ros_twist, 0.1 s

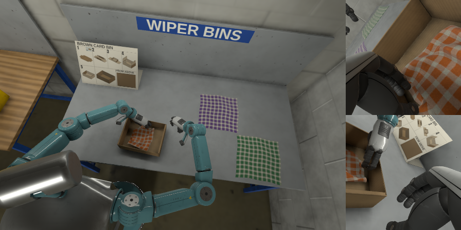R 528 -344 974, 7 8 -99, 65 75 11, 37, tips 15 21 124, 21 73 125, 4 73 125. L 542 -130 862, 9 -2 -100, 11 99 -1, 25, tips 15 -27 124, 21 -67 125, 4 -67 126. Base. Camera 108 -361 1978, 44 5 -90, 20 -98 5

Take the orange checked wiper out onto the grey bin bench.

right_twist: {linear: {x: 0.000, y: 0.000, z: 0.000}, angular: {x: 0.00, y: 0.00, z: 0.00}}
right_gripper: {position: 0.037}
right_thumb: {thumb_x: 0.000, thumb_y: 0.000, thumb_z: 0.000}
right_index: {index_x: 0.000, index_y: 0.000, index_z: 0.000}
right_middle: {middle_x: 0.000, middle_y: 0.000, middle_z: 0.000}
left_twist: {linear: {x: 0.010, y: -0.005, z: -0.057}, angular: {x: 0.00, y: 0.00, z: 0.00}}
left_gripper: {position: 0.034}
left_thumb: {thumb_x: 0.000, thumb_y: 0.000, thumb_z: 0.000}
left_index: {index_x: 0.000, index_y: 0.000, index_z: 0.000}
left_middle: {middle_x: 0.000, middle_y: 0.000, middle_z: 0.000}
cmd_vel: {linear: {x: 0.000, y: 0.000}, angular: {z: 0.00}}
